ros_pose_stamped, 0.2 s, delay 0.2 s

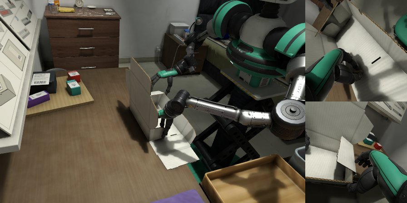R 414 -147 840, 31 14 -94, 93 -23 28, 67, tips 15 6 124, 21 88 125, 4 88 125, -13 88 121, -27 90 109. L 489 100 786, 12 21 -97, -7 98 20, 27, tips 15 -34 125, 20 -46 120, 4 -106 123, -13 -107 121, -28 -103 103. Base. Camera 823 692 1402, -34 -75 -56, -93 34 11
right_pose: {position: {x: 0.4135, y: -0.1475, z: 0.8401}, orientation: {x: 0.767, y: 0.618, z: 0.167, w: 0.046}}
right_gripper: {position: 0.0667}
right_thumb: {thumb_x: 0.0147, thumb_y: 0.0060, thumb_z: 0.1242}
right_index: {index_x: 0.0207, index_y: 0.0876, index_z: 0.1252}
right_middle: {middle_x: 0.0036, middle_y: 0.0878, middle_z: 0.1250}
right_ring: {ring_x: -0.0127, ring_y: 0.0879, ring_z: 0.1215}
right_little: {little_x: -0.0275, little_y: 0.0899, little_z: 0.1089}
left_pose: {position: {x: 0.4885, y: 0.0998, z: 0.7863}, orientation: {x: -0.028, y: 0.992, z: 0.105, w: 0.063}}
left_gripper: {position: 0.0266}
left_thumb: {thumb_x: 0.0149, thumb_y: -0.0340, thumb_z: 0.1250}
left_index: {index_x: 0.0196, index_y: -0.0457, index_z: 0.1201}
left_middle: {middle_x: 0.0039, middle_y: -0.1056, middle_z: 0.1234}
left_ring: {ring_x: -0.0126, ring_y: -0.1068, ring_z: 0.1214}
left_little: {little_x: -0.0281, little_y: -0.1033, little_z: 0.1029}
base: {forward: 0.0000, left: 0.0000, turn_left: 0.000}

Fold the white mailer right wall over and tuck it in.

right_pose: {position: {x: 0.4354, y: -0.1426, z: 0.8402}, orientation: {x: 0.766, y: 0.619, z: 0.167, w: 0.045}}
right_thumb: {thumb_x: 0.0144, thumb_y: 0.0058, thumb_z: 0.1242}
right_index: {index_x: 0.0206, index_y: 0.0877, index_z: 0.1253}
right_ring: {ring_x: -0.0126, ring_y: 0.0878, ring_z: 0.1214}
right_little: {little_x: -0.0278, little_y: 0.0897, little_z: 0.1086}
left_pose: {position: {x: 0.4876, y: 0.1030, z: 0.7785}, orientation: {x: -0.027, y: 0.991, z: 0.119, w: 0.057}}
left_gripper: {position: 0.0118}
left_thumb: {thumb_x: 0.0169, thumb_y: -0.0523, thumb_z: 0.1189}
left_index: {index_x: 0.0198, index_y: -0.0348, index_z: 0.1143}
left_middle: {middle_x: 0.0039, middle_y: -0.1047, middle_z: 0.1253}
left_ring: {ring_x: -0.0126, ring_y: -0.1070, ring_z: 0.1214}
left_little: {little_x: -0.0284, little_y: -0.1048, little_z: 0.1024}
